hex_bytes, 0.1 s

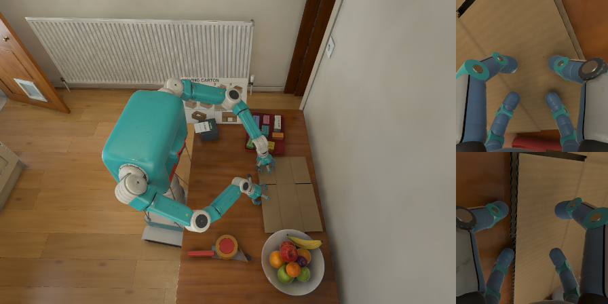R 207 1350 616, 62 78 9, 65 -45 -61, 64, tips 0 -39 123, 38 0 123, 0 38 123, -39 0 123. L 245 1349 788, 28 94 -18, -93 22 -29, 46, tips 0 31 124, 29 0 123, 0 -29 123, -31 0 124. Base. Camera 2129, 1 83 56, 100 -1 0

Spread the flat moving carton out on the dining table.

7EC8137FF7CB8307FC7C5800800800800800800800800800800800800800800800800800800A3D8008008008008008008008008008108007F1800800800
